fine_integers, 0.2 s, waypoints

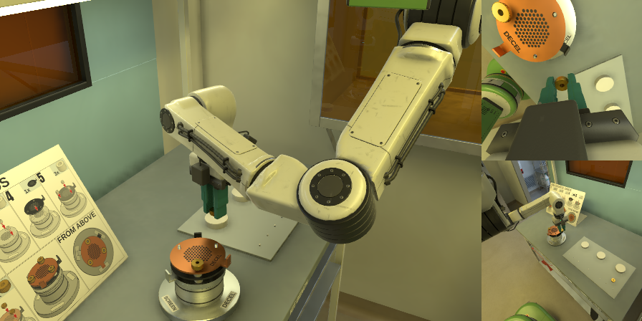R 709 80 163, 0 0 -100, 91 -42 0, 22. Base. Camera 397 835 688, 28 -85 -45, -95 -32 0
70852,7994,16263,-26441,-16935,5,2168,0,0,0

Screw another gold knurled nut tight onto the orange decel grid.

73525,12588,16263,-21874,-22522,-17,1588,-40,59,3
